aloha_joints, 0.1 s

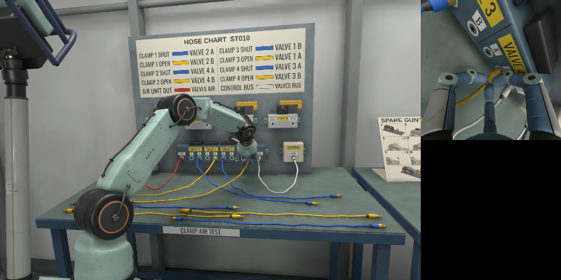R joints 36 35 69 47 38 0, 641 -359 95, 67 -4 -74, 32 -89 33, 10, tips 0 -15 134, 10 6 128, -12 4 132. Torso joints 151. Base. Camera -706 -402 463, 97 16 -19, 15 -99 -4
[0.635, 0.610, 1.196, 0.812, 0.664, -0.006, 0.07, 0.000, -0.015, 0.134, 0.010, 0.006, 0.128, -0.012, 0.004, 0.132, 0.151, 0.000, 0.000, 0.000]

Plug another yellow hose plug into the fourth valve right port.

[0.635, 0.611, 1.197, 0.818, 0.662, -0.011, 0.00, 0.000, -0.003, 0.127, 0.007, 0.004, 0.127, 0.003, -0.002, 0.124, 0.151, 0.000, 0.000, 0.000]
